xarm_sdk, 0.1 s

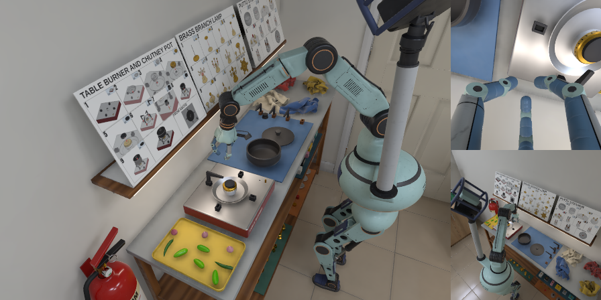R 529 277 998, 16 -1 -99, 23 97 3, 30, tips 0 -23 146, 20 11 147, -20 12 146. Base. Camera 28 1108 1791, 40 -67 -62, -88 -46 -7
arm.set_servo_cartesian([528.6, 277.1, 997.9, 178.2, 9.2, 166.6])
arm.set_gripper_position(177)
arm.move_thumb(0.0, -22.7, 146.5)
arm.move_index(19.8, 11.5, 146.5)
arm.move_middle(-19.7, 11.6, 146.4)
base.move(0.0, 0.0, 0.0)

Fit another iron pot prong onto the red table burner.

arm.set_servo_cartesian([519.2, 223.2, 992.9, 178.0, 8.1, 159.6])
arm.set_gripper_position(182)
arm.move_thumb(0.0, -23.6, 146.5)
arm.move_index(20.0, 11.4, 146.5)
arm.move_middle(-19.8, 11.8, 146.4)
base.move(-0.1, 0.2, 0.0)
